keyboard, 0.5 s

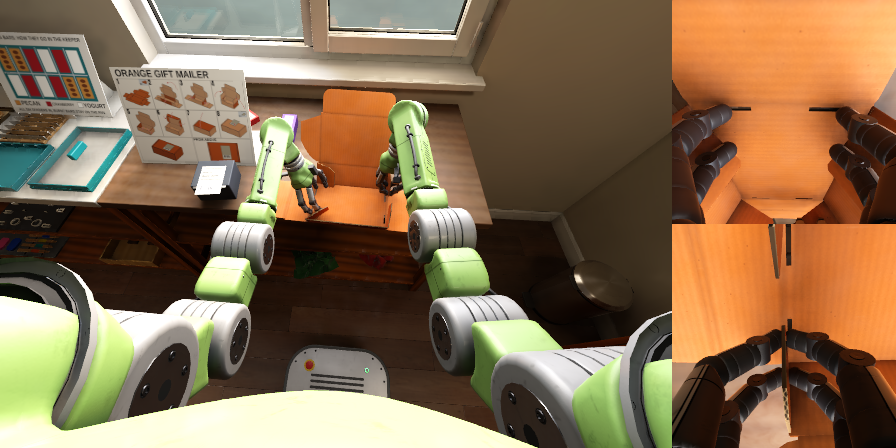R 171 649 528, 0 100 -2, -99 0 12, 0, tips 18 -6 146, 18 8 146, -18 9 146, -18 -5 145. L -60 674 510, 36 93 -6, 15 1 99, 85, tips 19 50 147, 18 -51 146, -18 -50 147, -18 50 147. Base. Head 4 59. Camera 698, 0 86 52, 100 0 0

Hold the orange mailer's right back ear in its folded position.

R> a2 f6 s5 i5 l1 L> x15 thumb 0 -1 0 index 0 1 0 middle 0 2 0 ring 0 0 -1
